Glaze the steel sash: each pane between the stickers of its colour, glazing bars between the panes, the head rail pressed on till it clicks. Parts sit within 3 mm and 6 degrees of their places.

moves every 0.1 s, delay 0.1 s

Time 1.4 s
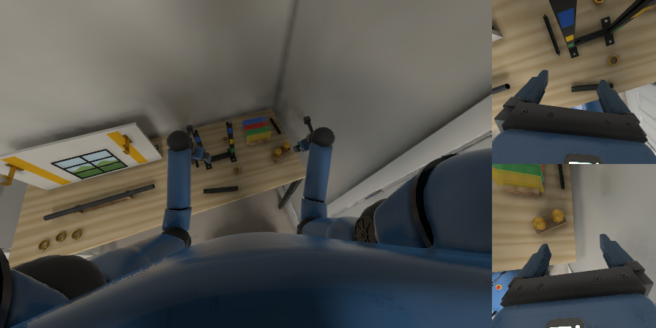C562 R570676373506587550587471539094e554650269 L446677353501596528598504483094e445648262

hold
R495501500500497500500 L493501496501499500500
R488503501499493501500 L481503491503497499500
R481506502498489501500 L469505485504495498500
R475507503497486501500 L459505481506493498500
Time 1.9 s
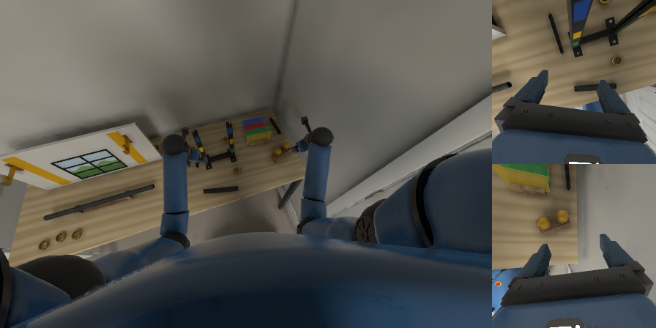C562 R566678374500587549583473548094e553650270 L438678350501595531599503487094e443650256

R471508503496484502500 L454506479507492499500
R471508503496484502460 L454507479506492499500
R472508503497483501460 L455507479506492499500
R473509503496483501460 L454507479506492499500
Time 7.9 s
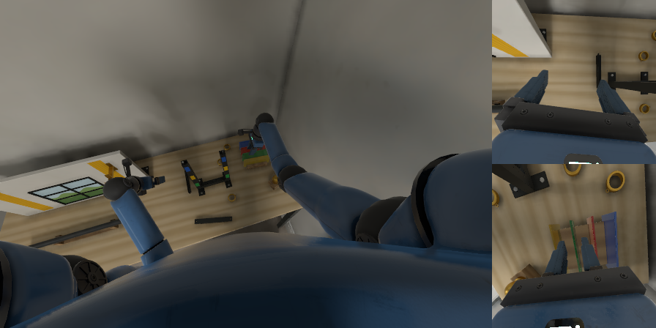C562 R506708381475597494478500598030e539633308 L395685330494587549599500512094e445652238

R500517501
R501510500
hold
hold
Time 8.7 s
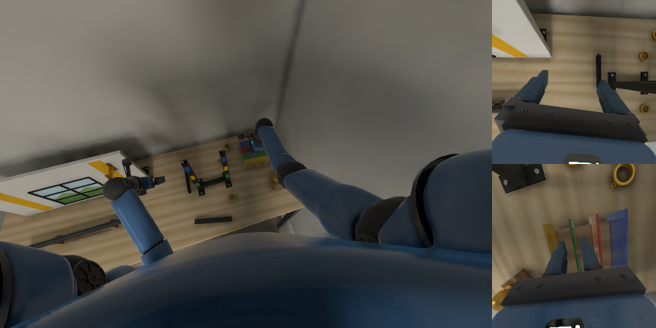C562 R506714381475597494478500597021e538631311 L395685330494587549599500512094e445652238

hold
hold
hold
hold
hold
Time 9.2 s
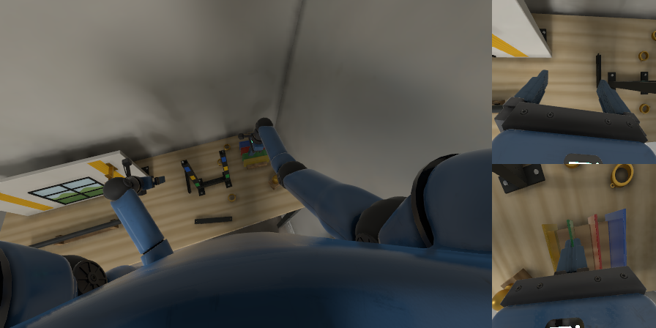C562 R506714381475597495478499597004e538631311 L395685330494587549599500512094e445652238

R500488499
R498475498
R492467495504499501500
R485464490509499502500
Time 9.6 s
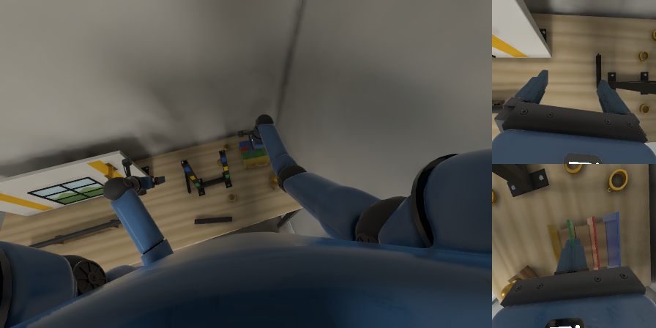C562 R505704380474597497477497597004e539635305 L395685330494587549599500512094e445652238

R478466483512499503500
R473471479513499504500
R475478482511499504500
R482485487508499503500
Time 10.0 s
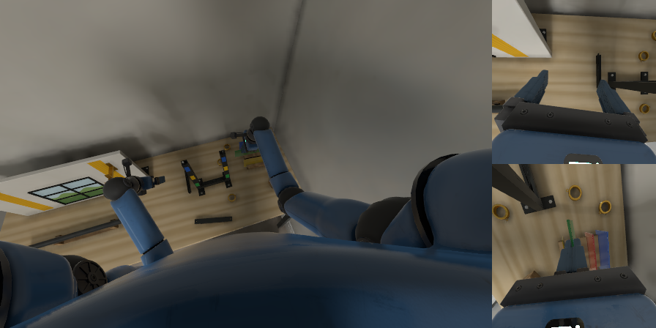C562 R495692373470594514476478595004e539644290 L395685330494587550599500512094e445652238

R490492494504500502500
hold
R500500500
hold
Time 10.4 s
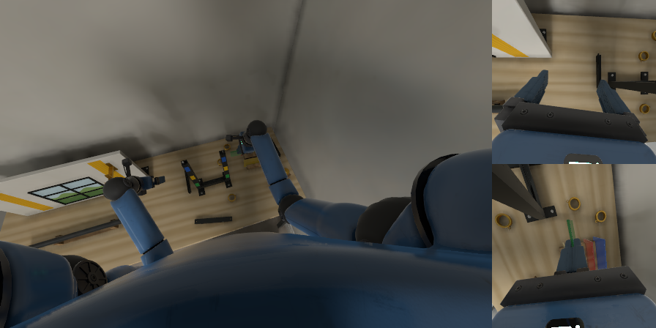C562 R492690371468593517477475594004e539645287 L395685330494587549599500512094e445652238

hold
R500496499e500497499 L500496499e500496500
R500489499e500489499 L500489500e500489500
R501481500e500482499 L500481500e500482500
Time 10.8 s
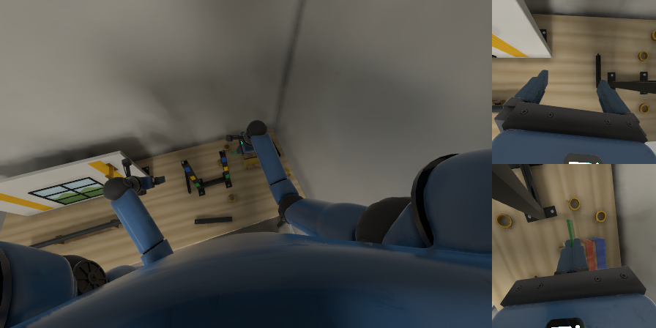C562 R492690371468593517477475594004e539646287 L395684330494587549599500512094e445652238

R501475500e500479500 L500476500e500479501
R500473500e500479500 L500473499e499479501
R500476500e500480500 L500476499e500480500
R500480500e500481499 L500481500e500480500
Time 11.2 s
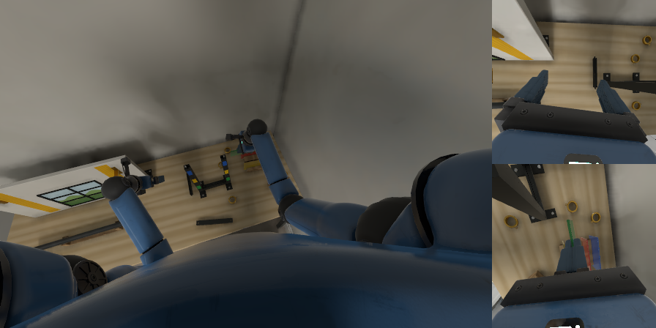C562 R492688371468593517477475594004e539646287 L395683330494587550599500512094e444653238

R500485500e500481499 L500486500e501480499
R500492500e501486498 L500492500e501485499
hold
hold
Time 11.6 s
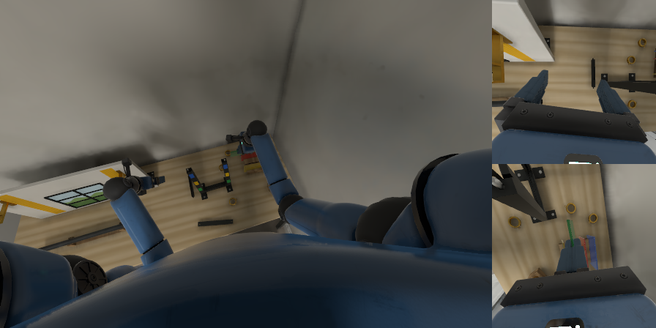C562 R492690371468593517477475594004e539645287 L395685330494587549599500512094e445652238

hold
hold
R492489495
R483478489
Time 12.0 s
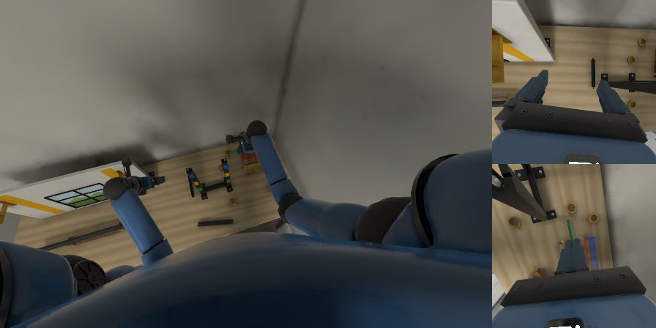C562 R491688370468593517477475594004e539645286 L395685330494587549599500512094e445652238

R477469485500500499500
R474463483
R471460482499499499500
R470461482
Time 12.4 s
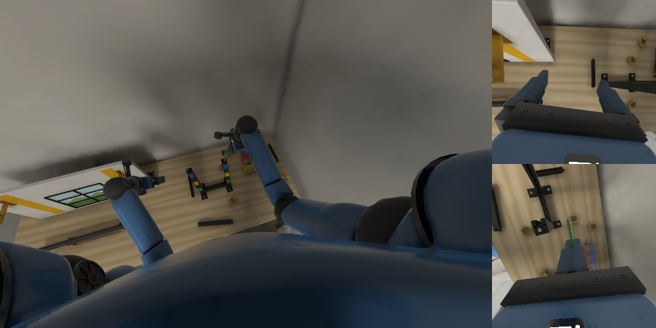C562 R480673363469594517476475594004e534644287 L395685330494587549599500512094e445652238

R467465481499500499500
R465468479499500499500
R464472475499499499500
R465475471498499499500
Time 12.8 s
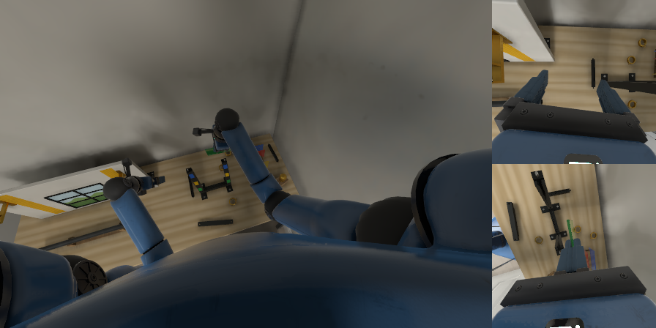C562 R466660355471594516476477594004e527642288 L395685330494587549599500512094e445652238

R470482466495500499500
R476490463493499499500
R484502468492497499500
R490511477492497499500
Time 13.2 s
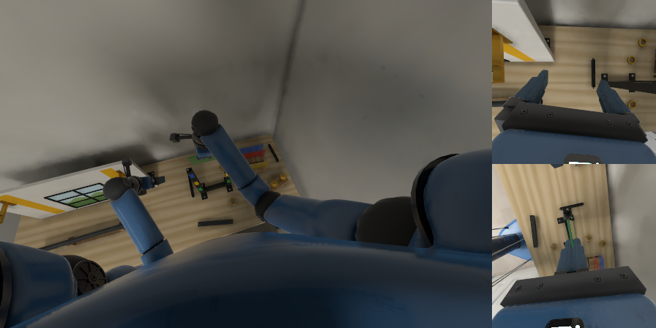C562 R453655339473596506473486595004e519639287 L395685330494587549599500512094e445652238

R495513486494498499500
R499510493496498500500
R500505497
hold
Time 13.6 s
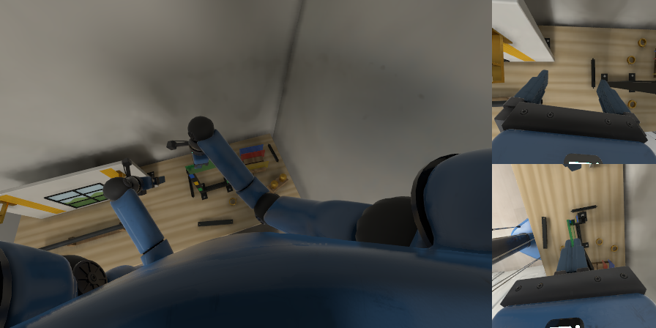C562 R452659334473596499471493595004e519640286 L395685330494587549599500512094e445652238

hold
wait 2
R498499507499500499507
R496499514497500499500
R496499517496500499500
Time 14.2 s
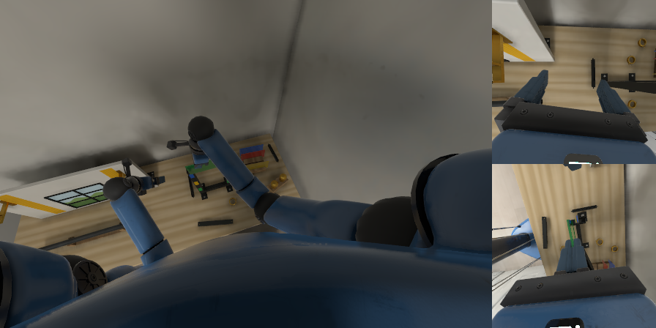C562 R451659336473596498470494595004e518639287 L395685330494587549599500512094e445652238

R496501516496500499500
R497504511
R498507506499500500500
R499508502
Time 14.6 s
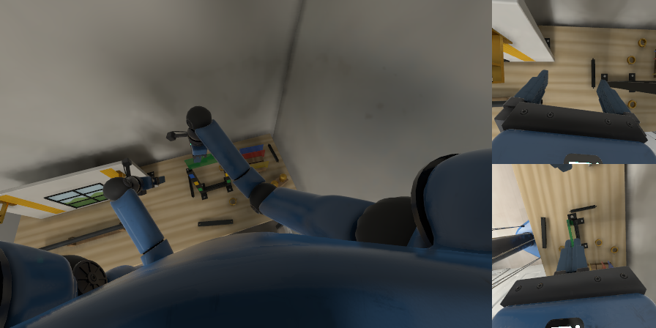C562 R450661342475596492470500595004e515635293 L395685330494587549599500512094e445652238

R500509500
R501514499
R500521500500500500507
R500533500500502499500
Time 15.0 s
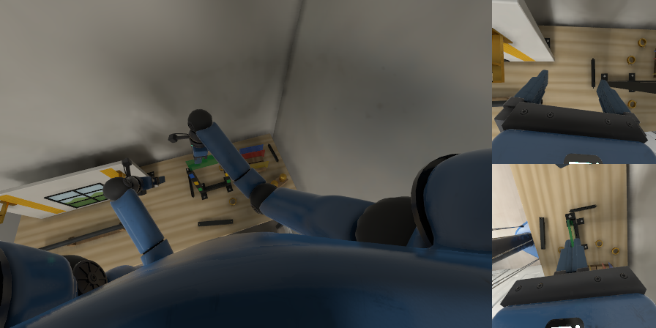C562 R449665343475596492470500595004e516636293 L395685330494587549599500512094e445652238

R501542500499505499500
R501545500498509500500
R501547501497512499507
R500548501497514499507
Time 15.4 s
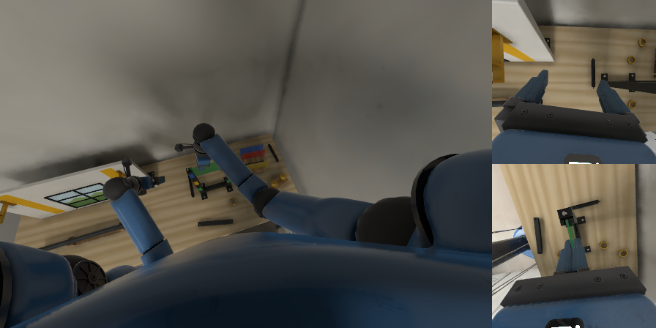C562 R449685343475597492478502598006e519638290 L395685330494587549599500512094e445652238

R500548501497514499507
R501548501497510499507
R501547501499506500507
R500544500499504500507
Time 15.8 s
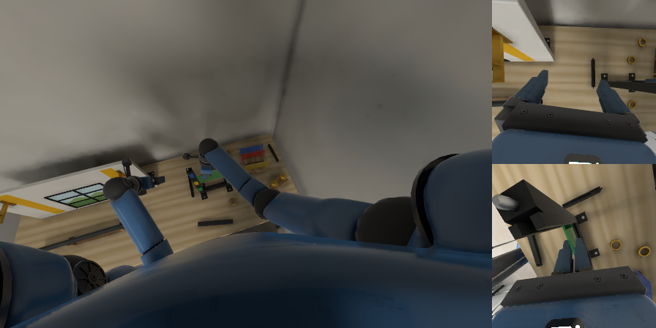C562 R450707343475597493492506600011e518638290 L395685330494587549599500512094e445652238

R500539500499502500507
R500529500
R500518500
R500511500
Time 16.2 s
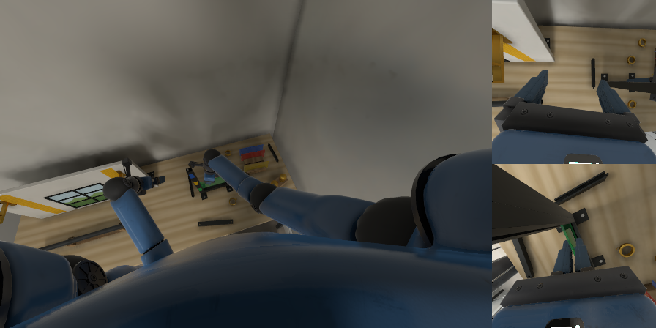C562 R450722343475597492494506600011e515635293 L395685330494587549599500512094e445652238

R500507500500502500521
R500504500
hold
R500499500500500500500
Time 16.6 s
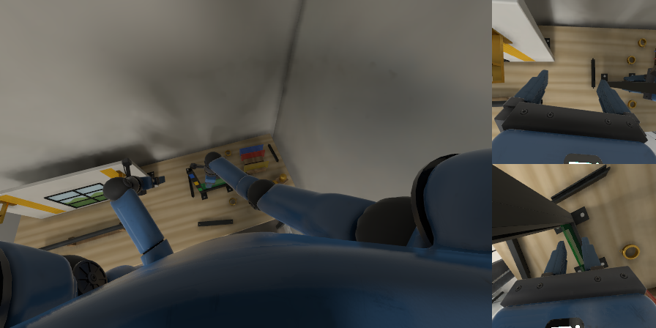C562 R450726343475596492495507600032e513633295 L395685330494587549599500512094e445652238

R500499500
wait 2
R500486500 L505502498500505500500
R500471500 L511506497499510501500
R500460499 L515509495499515502500
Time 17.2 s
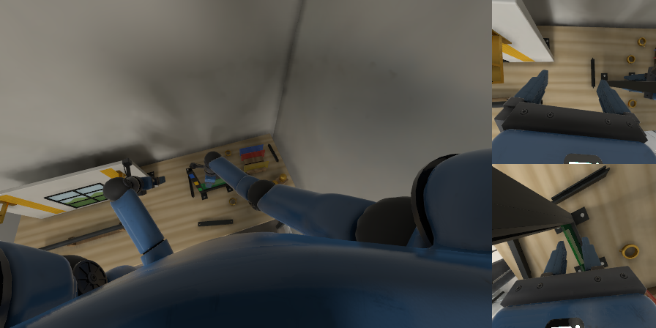C562 R450722343475596493495506600032e516636292 L396686329496587549600500507094e445652237

R501454497500501500500 L517510494499518502500
R504464489503506501500 L518510493499518502500
R509480479505511501500 L518510494499518502500
R522495473505513503500 L518510494499519502500
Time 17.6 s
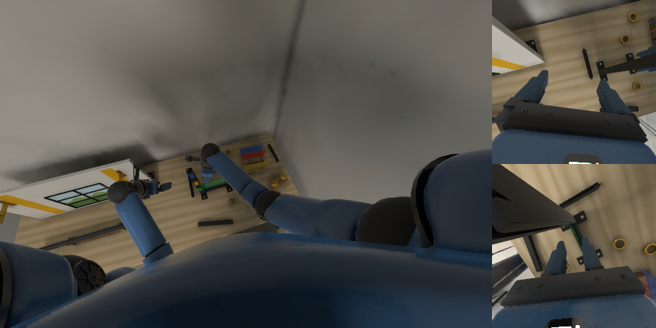C562 R451705340474596498502503600032e524643282 L404690327506588548598504480094e447652235

R535504473505513504500 L518510493499519502500
R545508481503511505500 L518511493499519502500
R550509493502509506500 L518511494500518502460
R551510501501508505500 L517511494500518502460
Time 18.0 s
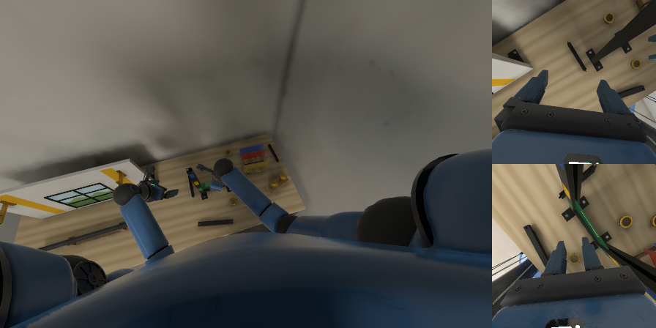C562 R464706331469595508518498598032e538650269 L411694325516589544589506456094e448651234

R551509505500507505500 L517511493499519502460
R550508507500506505500 L516510493499519502500
R549509507501506504500 L515510493499518502460
R550509507501507504500 L515511493499518502460
